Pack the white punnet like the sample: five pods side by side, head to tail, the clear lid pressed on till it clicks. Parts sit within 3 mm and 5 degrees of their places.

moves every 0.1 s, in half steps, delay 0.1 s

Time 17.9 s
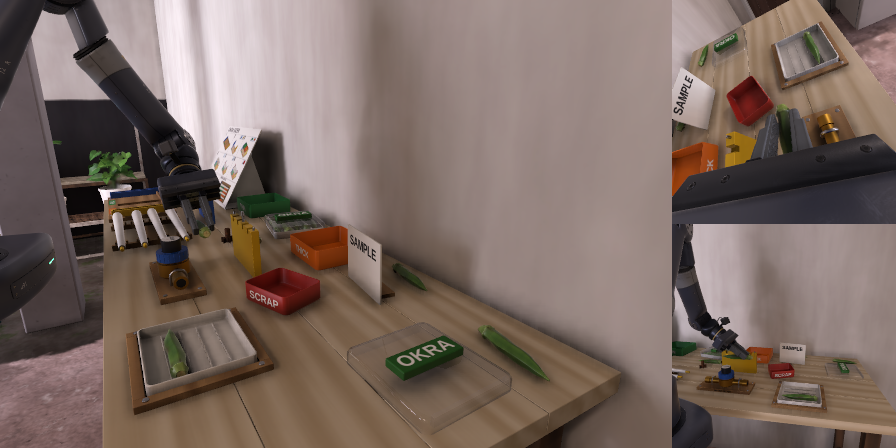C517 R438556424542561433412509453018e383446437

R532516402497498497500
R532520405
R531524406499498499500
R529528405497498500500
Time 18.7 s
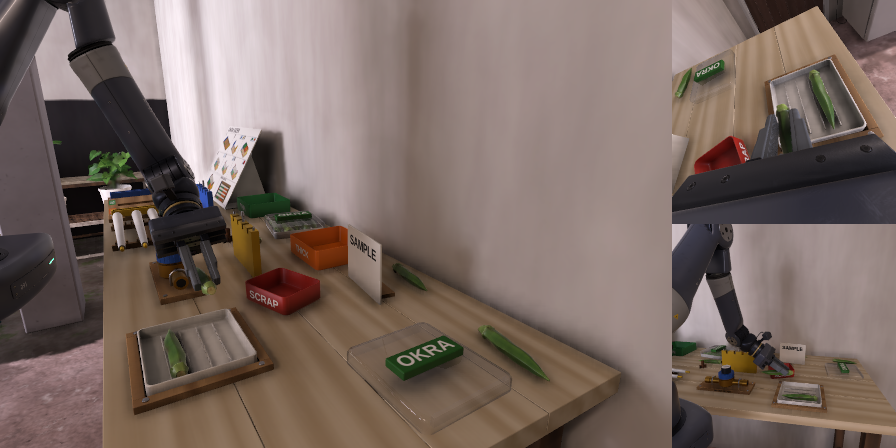C517 R451567383544559432413509451018e401451416

R523522430497500497500
R515516451
R507506475
hold
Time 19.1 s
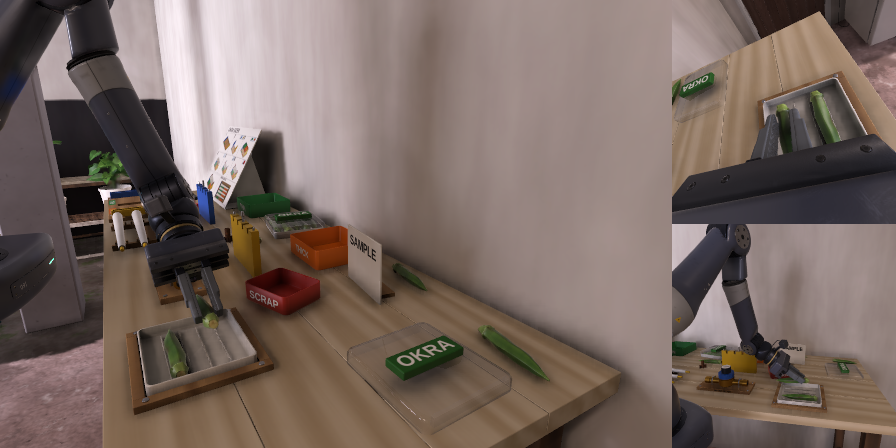C517 R455571371544558432413509451018e406455409

hold
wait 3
R499498501
hold
R499500501
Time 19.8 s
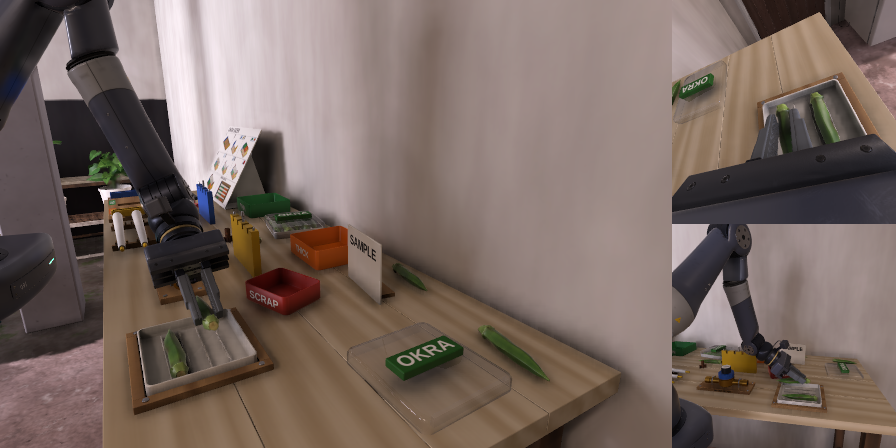C517 R455570372544558432413509451018e405455409

hold
hold
hold
R508508482
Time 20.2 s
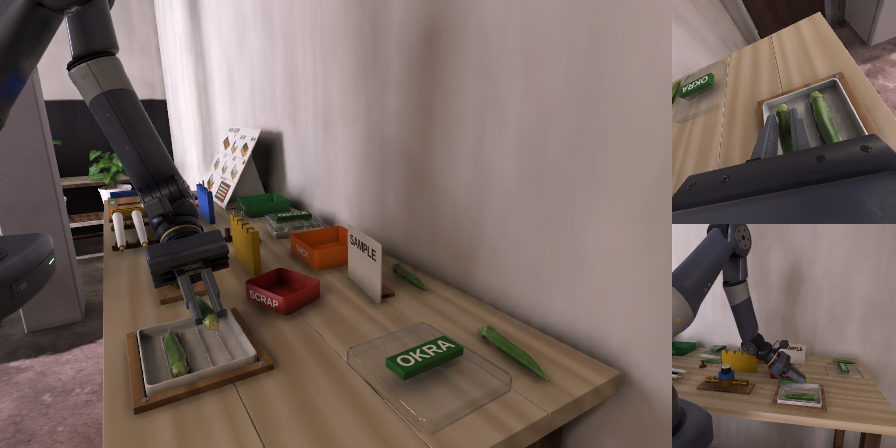C517 R455571372544558431413509451018e406455409

R517518468500500503500
R517528468
R512530478
R505528487
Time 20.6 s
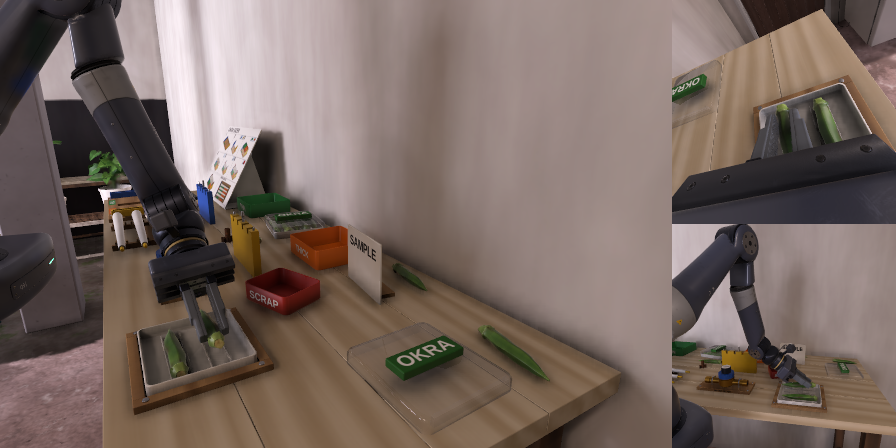C517 R458576366544558431413508451018e410460405

R502522496
R499512499
R497502500500500500507
hold
